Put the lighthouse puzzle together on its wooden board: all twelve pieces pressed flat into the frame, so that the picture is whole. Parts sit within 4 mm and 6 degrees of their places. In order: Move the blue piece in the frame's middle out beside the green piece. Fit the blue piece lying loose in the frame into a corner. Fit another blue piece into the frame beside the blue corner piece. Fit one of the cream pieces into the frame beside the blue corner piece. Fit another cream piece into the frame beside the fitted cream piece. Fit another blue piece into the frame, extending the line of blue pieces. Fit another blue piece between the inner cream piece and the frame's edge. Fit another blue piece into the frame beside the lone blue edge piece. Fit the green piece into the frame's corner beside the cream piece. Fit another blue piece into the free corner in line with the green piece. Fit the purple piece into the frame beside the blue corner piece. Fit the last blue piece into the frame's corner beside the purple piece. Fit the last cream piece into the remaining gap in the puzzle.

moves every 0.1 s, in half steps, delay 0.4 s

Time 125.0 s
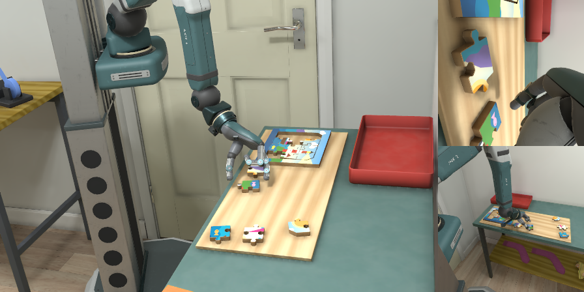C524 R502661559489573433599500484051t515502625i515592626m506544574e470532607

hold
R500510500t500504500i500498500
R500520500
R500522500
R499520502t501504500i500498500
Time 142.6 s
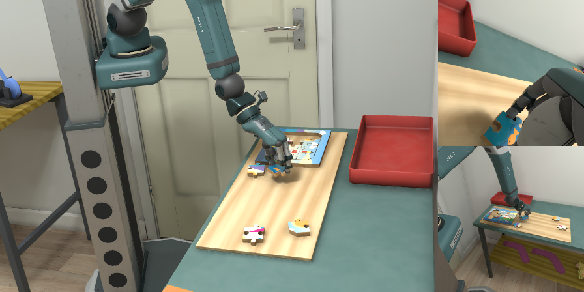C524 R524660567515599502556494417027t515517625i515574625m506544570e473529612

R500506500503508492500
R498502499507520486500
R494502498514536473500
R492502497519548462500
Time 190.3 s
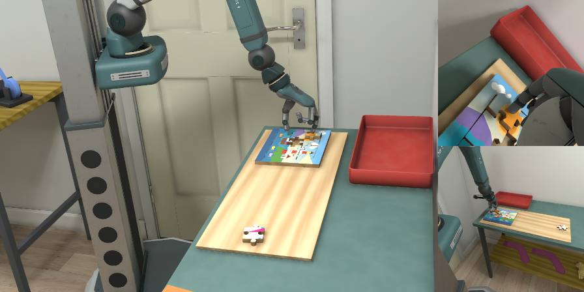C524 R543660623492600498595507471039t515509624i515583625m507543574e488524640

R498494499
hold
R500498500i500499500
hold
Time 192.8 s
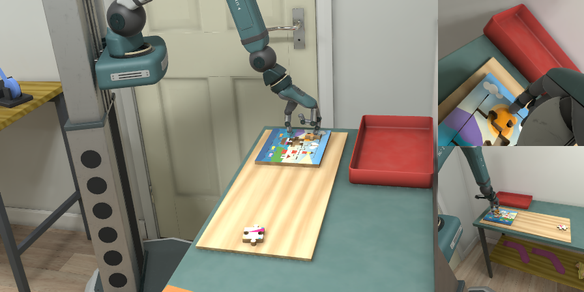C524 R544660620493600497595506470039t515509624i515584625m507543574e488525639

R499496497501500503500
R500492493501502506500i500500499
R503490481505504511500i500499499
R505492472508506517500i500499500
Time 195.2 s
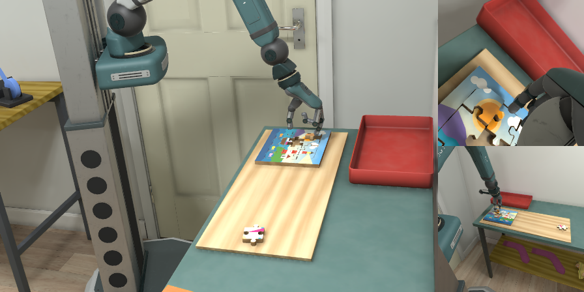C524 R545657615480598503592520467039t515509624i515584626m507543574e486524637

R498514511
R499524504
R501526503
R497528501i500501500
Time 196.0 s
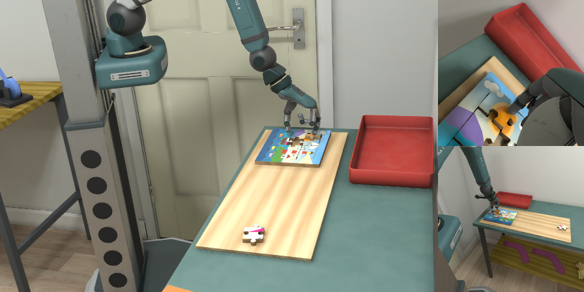C524 R544660620493600497595506470038t515509624i515582625m507543574e488525639

R496498499i501505501
hold
R500500500
Ri501502500
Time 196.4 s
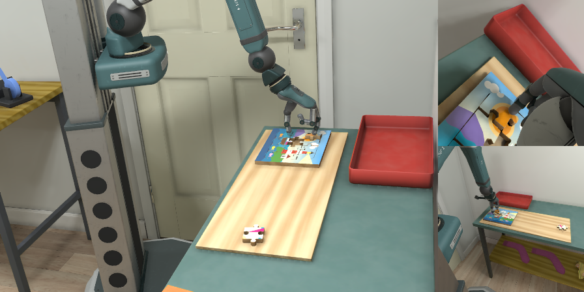C524 R544660620493600497595506470039t515509624i514583625m507543574e488525639

R501500498i501501500
R502496497
R504492493502502504500
R512490482505504511500i499499500
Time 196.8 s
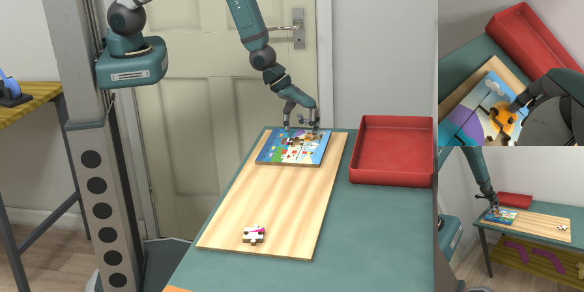C524 R543660620491600498595508470040t515510624i515586626m507543574e487524639

R519492472508504517500i499498500
R518502474506504516500
R511512483503502509500
R504516493
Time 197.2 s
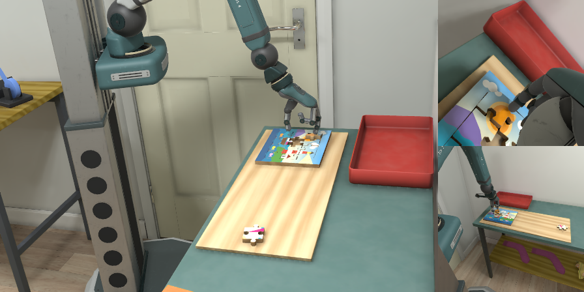C524 R544659619489599499595510469040t515509624i516586626m507543574e487524639

R501514498
R500508500500500500500
R499502502
R498500506
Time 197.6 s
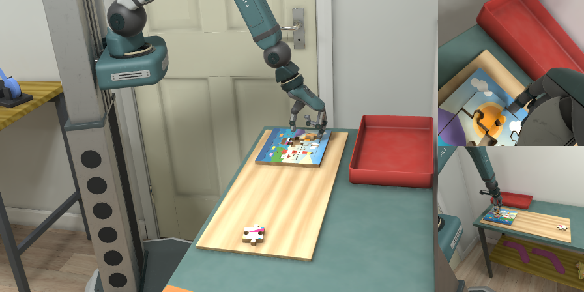C524 R547660615480598503592520468040t515509624i515585626m507543574e488526637

R497500508500498500500
R498500506
R499498504
R500494500
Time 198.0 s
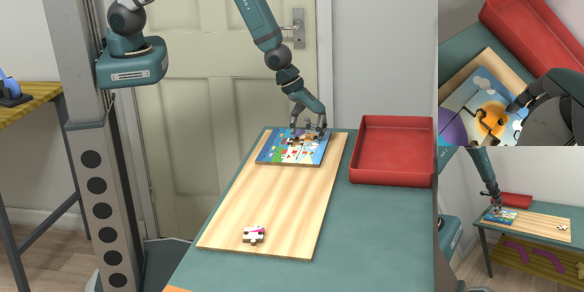C524 R547661615480598503592520468040t515509624i515585626m507543574e489528636

R499488497i501498500
R501482496
R502480497i500499500
R501486498
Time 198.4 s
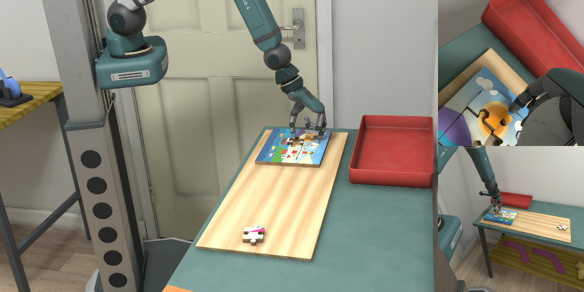C524 R547661616480598503593520468040t515509624i515585626m507543574e489527637

Ri500501500
hold
hold
R492504512498500492500
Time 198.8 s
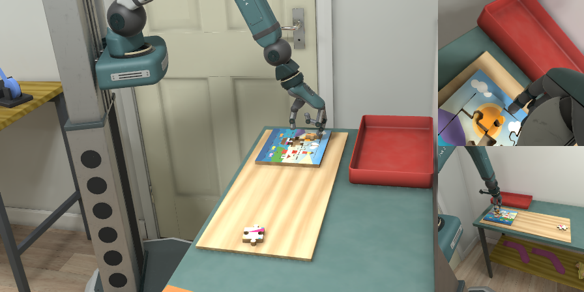C524 R547658615480598503593520468039t515509624i515583626m507543574e488525637

R484508523494498484500
R482506526492496483500
R487506520495496487500
R492514512
R497524505
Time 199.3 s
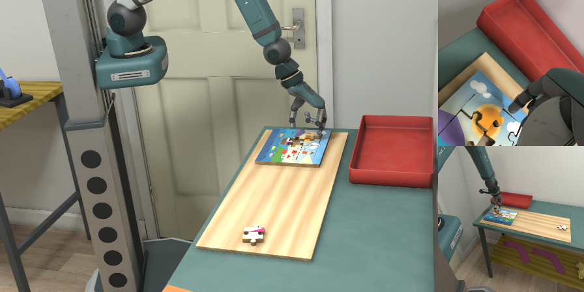C524 R546658616481598502593519468039t515509624i515584626m507543574e487524638

R500528500
R497530501i500501500
R497530501
R494526501i500503501
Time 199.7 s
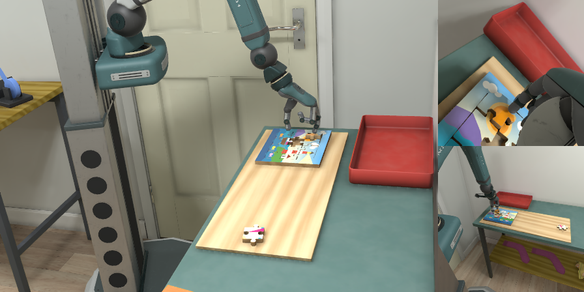C524 R544659620491600498595508470039t515509624i515584626m507543574e487524639

R494512501i501504501
R494500501i501505501
R498498499i501504501
R498498499
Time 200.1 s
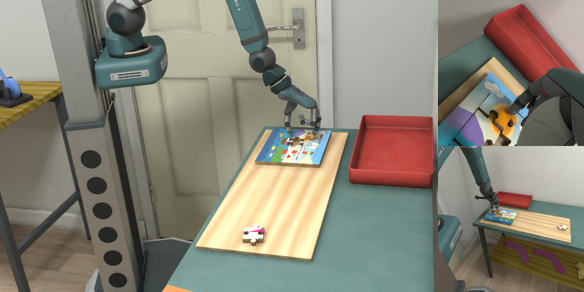C524 R545661620494600497595505470038t515509624i515581624m507543574e489525639

hold
Ri500502500
R501500498i500501500
R505496496501500503500
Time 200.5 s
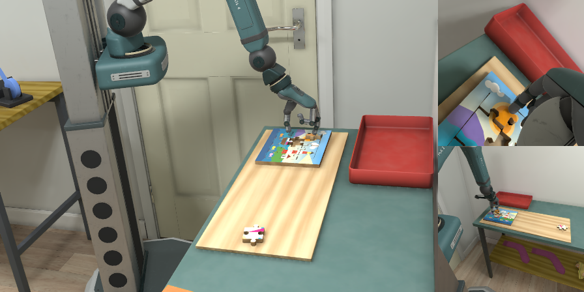C524 R544660620492600498595507470039t515510624i515584625m507543574e488525639

R510492492502500504500
R521490483505502511500i500499499
R530492474506504516500i500498499
R528500476507502514500i500498500
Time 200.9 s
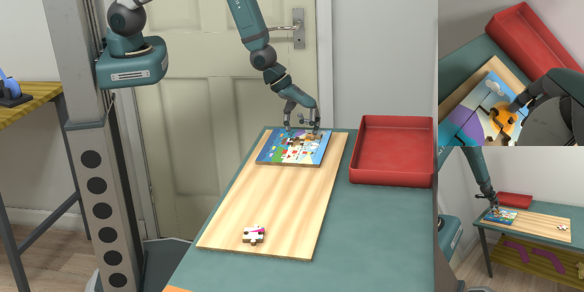C524 R544660620491600498595508470040t515510624i515586626m507543574e487524639

R520510485503502509500
R509516494502500504500
R502516497
R500510500500500500500
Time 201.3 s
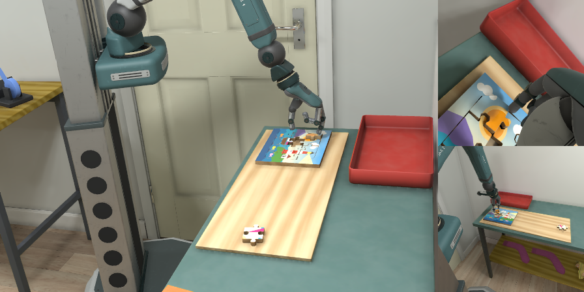C524 R547658617484599501594515469040t515509624i515585625m507543574e488525638

R498504503
R496500507
R496500507500498500500
R497500505
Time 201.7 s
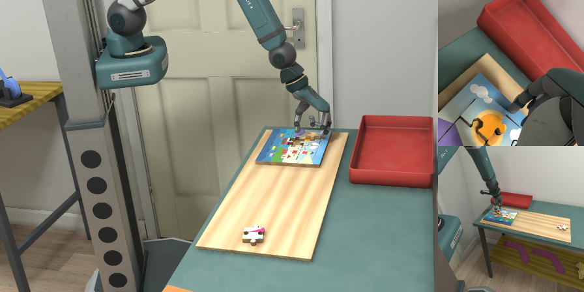C524 R550661615480598503593520469039t515509624i515584626m507543574e490528637

R497500505
R499494502
R502488497
R503482495i500497499
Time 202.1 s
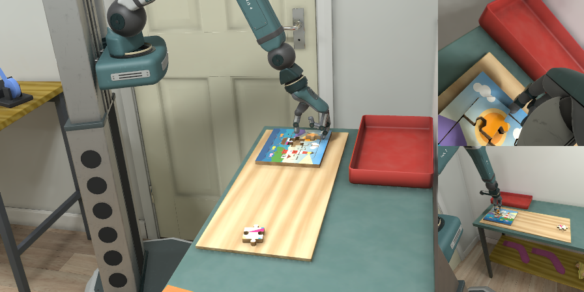C524 R549661616480598503593520469040t515509624i515585626m507543574e490528637

R502480497
R501486498i500500499
Ri500501500
hold
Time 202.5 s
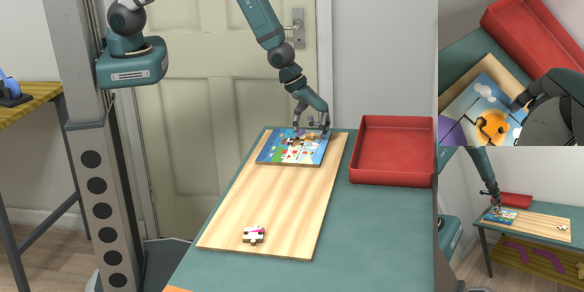C524 R549660616480598503593520469040t515509624i515585626m507543574e489527637

hold
R487500501503506499500
R469500503504512498500
R449500504507518497500
R436500505507522497500
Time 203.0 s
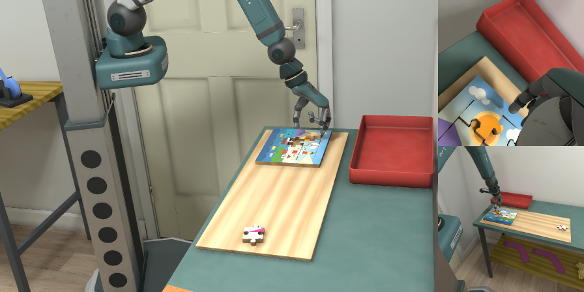C524 R549657616480598503593520469039t515509624i515584625m507543574e488526638

R433504506507522497500
R441508506507520497500
R459518504506514499500
R480526501503508499500
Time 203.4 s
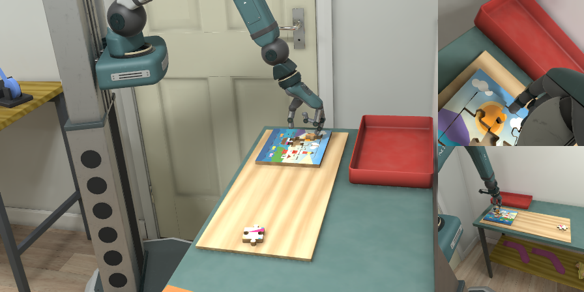C524 R544657616481598507591520463039t515509624i515584625m507543574e486524637

R493528500
R498520499
R501510498
R503504499
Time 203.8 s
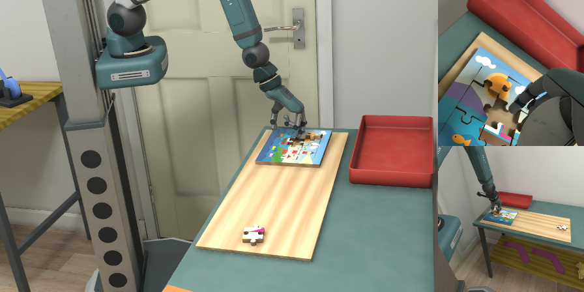C524 R532659618484598513585520452039t515509624i515584625m507543574e483521636

R506500499
R507500497
R506500499
R504500498
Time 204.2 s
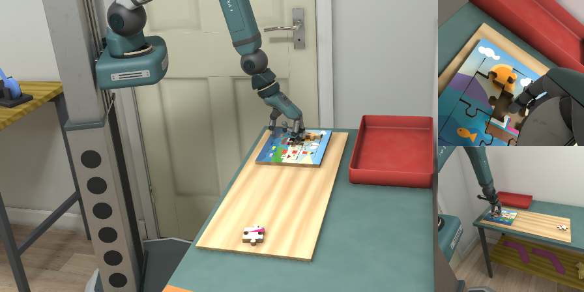C524 R532663618485598514585520451039t515509624i515584625m507543574e485524635

Ri500502501
hold
R499498502i500504501
R497496501
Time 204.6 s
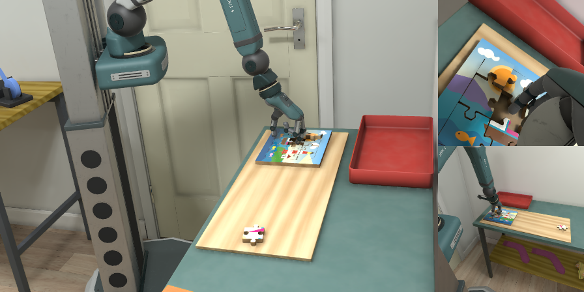C524 R533664617485598514585521451038t515509624i515583625m507543574e486524635

R496488502i500504500
R494482501i500503499
R494480501i500501499
R497484501i500499499
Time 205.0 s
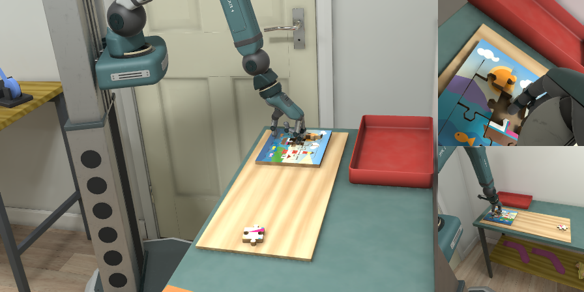C524 R533663617485598514585520451038t515510624i515582626m507543574e486524635

hold
Ri500499500
hold
hold
